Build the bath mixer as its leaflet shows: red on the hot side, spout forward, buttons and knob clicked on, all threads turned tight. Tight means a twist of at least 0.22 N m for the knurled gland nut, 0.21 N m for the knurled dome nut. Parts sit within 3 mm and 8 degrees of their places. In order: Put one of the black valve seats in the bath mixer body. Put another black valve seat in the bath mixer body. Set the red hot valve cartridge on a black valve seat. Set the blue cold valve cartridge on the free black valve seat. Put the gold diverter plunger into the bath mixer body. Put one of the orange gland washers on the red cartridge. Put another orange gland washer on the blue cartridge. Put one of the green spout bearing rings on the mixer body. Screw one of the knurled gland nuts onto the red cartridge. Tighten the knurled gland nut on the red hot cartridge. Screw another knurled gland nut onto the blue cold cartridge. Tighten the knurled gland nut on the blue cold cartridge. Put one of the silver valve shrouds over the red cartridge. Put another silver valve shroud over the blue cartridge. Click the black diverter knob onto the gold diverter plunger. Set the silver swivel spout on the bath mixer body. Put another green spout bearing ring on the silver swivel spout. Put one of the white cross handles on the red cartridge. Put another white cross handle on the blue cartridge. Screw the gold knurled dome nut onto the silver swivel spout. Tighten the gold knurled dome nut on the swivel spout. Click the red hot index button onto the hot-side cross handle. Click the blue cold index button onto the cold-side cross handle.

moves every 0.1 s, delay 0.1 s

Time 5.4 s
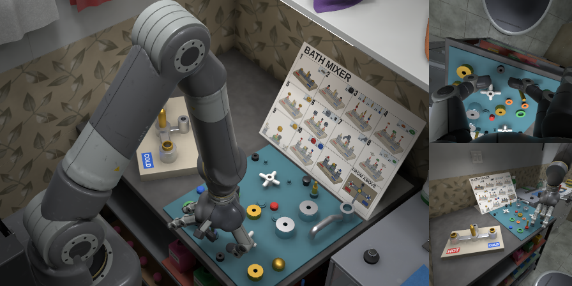C545 R503818487500600500418500557031t500471658i530624657m500525660r470624657e482654466

Ri500500499
R500501500r500500499
R500504500i500501499
R500509501r500501499
R500515502
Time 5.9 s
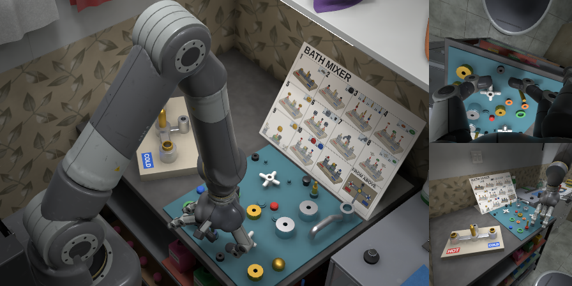C545 R503818487500600500418500557030t500472658i530624657m500525660r470623657e483655467

R499519502
R499519501
R500517500
R500512500
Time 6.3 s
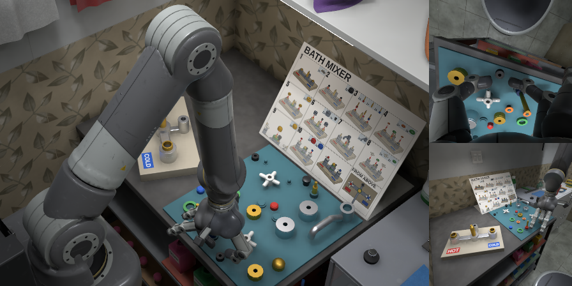C545 R503827488499600500418500557030t500472658i530625657m500525660r470625656e489662473

R500508500
hold
hold
hold
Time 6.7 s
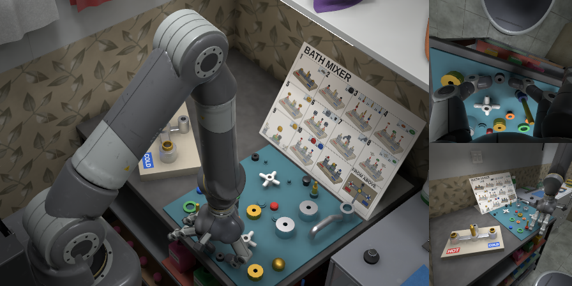C545 R503830488500600500418500557030t500472658i530625657m500525660r470625657e490664475

hold
Rt500505500m500495500
hold
Rm500495500
Rt500504500m500495500
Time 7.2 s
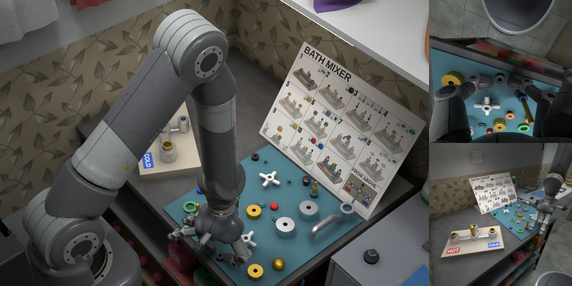C545 R503830488500600500418500557024t500475658i530625657m500522660r470625657e490664475

Rm500495500
Rt500503500m500495500
Rt500504500m500495500
Rt500500499m500499499
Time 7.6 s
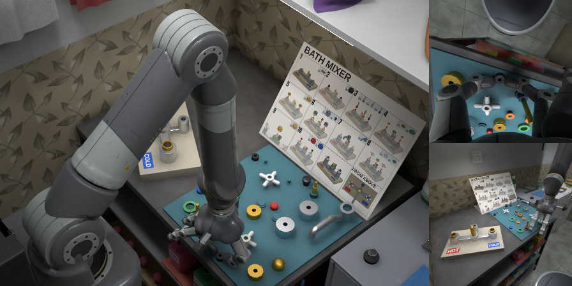C545 R503830488500600500418500557015t500478659i530625657m500516660r470625657e490664475

Rt500501498i500498502m500497498r500498502
Rt500502498i500493506m500495497r500493506
R500497500i500493506r500493506
R500490500t500503499i500492506m500495498r500492506
R499479500i500492506r500492506
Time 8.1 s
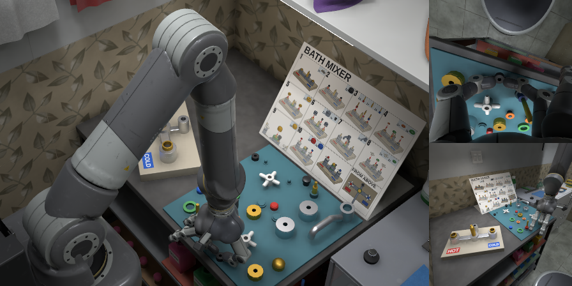C545 R503829488500600500418500557013t500479658i530620661m500515660r470620661e489663474

R499465502i500492506r500492506
R496458510500499500500i500492505r500492505
R491456524500498500500i500492505r500492505
R486461538500495500500i500492505r500492505
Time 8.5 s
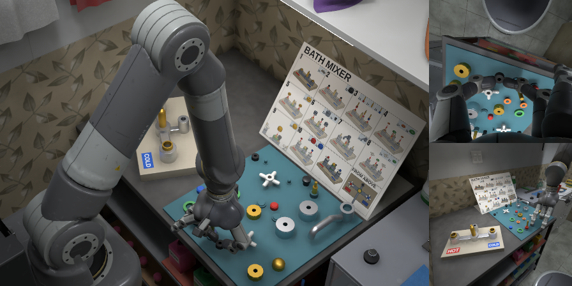C545 R502816490500600500418500557012t500479658i530610668m500515660r470610668e480653466

R483469549500493501500i500493504r500493504
R481476554499492501500e479496513
R481481557500490501500e483500518
R479485558500489500500e490504519
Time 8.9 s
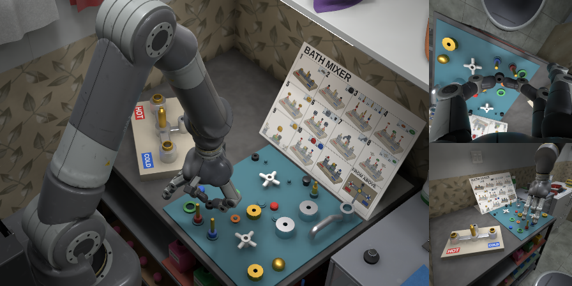C545 R496801509500600500413500548012t500479658i530601673m500515660r470601673e468647467

R479488558500490500500e494507521
R479491558500490501500
R479493558500490501500
R479494558501490500500
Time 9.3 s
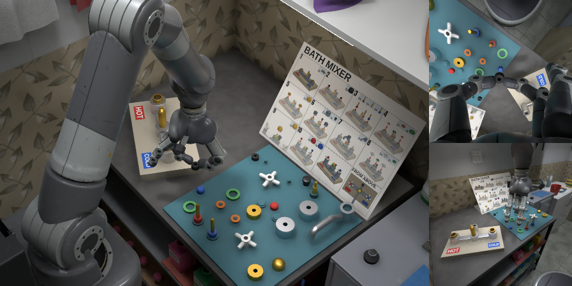C545 R486795535500600499406500534012t500479658i530601673m500515660r470601673e464650477

R479496558501489500500
R479498559501489500500
R479500559501490500500
R479502559501490500500
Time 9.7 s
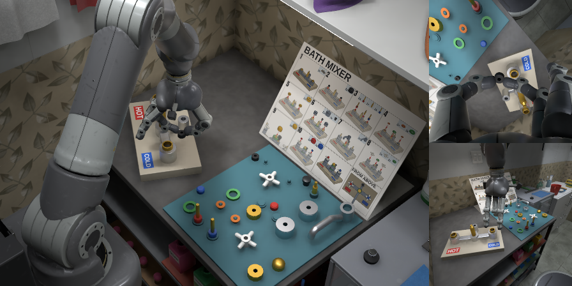C545 R477793562500600499402500518012t500479658i530601673m500515660r470601673e464658490

R479503558501490500500
R479505558501490500500
R479508558501489500500
R480512555501490500500
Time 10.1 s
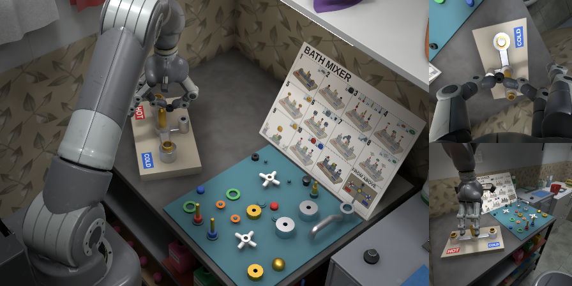C545 R468795588500600499400500503012t500479658i530601673m500515660r470601673e462673505

R482515552501491500500
R485518544502493499500
R488520533502496499500
R493518520
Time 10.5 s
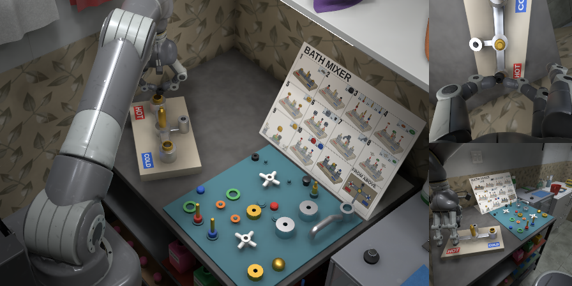C545 R459802612500600499401500488012t500479658i530601673m500515660r470601673e455699522

R498514509501499500500
R500509503
hold
hold
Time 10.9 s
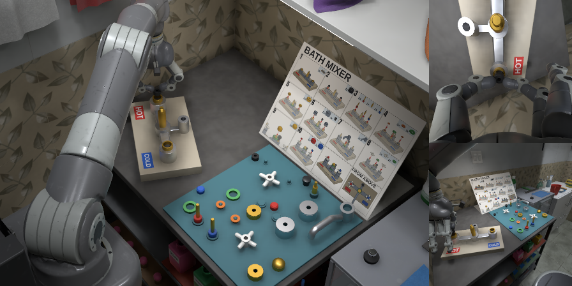C545 R458808616500600499401500487012t500479658i530601673m500515660r470601673e454704524

R501499500501500500500
hold
hold
hold
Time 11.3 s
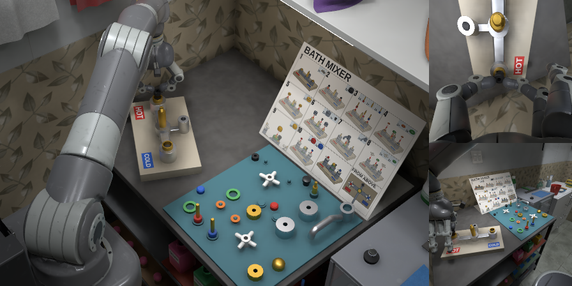C545 R458808616500600500401500487012t500479658i530601673m500515660r470601673e454703524

hold
R500501500
R500503501
R500504501
R500504501
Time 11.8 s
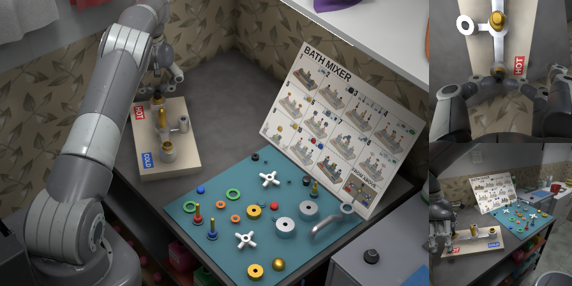C545 R458809617500600500401500487012t500479658i530601673m500515660r470601673e454704524

R500504501
R500505500
R500505500
R500505500
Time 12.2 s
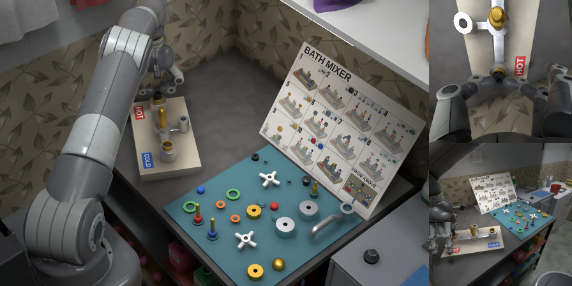C545 R458811617500600500401500487012t500479658i530601673m500515660r470601673e454706525

R500505500
R500504500
R500503500
hold
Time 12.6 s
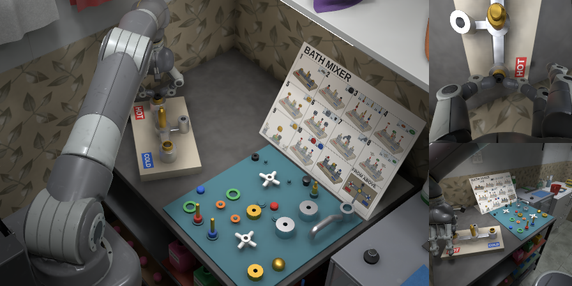C545 R458813617500600500401500487012t500479658i530601673m500515660r470601673e454707525

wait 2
Rt500502499m500498499
Rt500500501m500499500
Rt500498500m500502500
Rt500497500m500503500
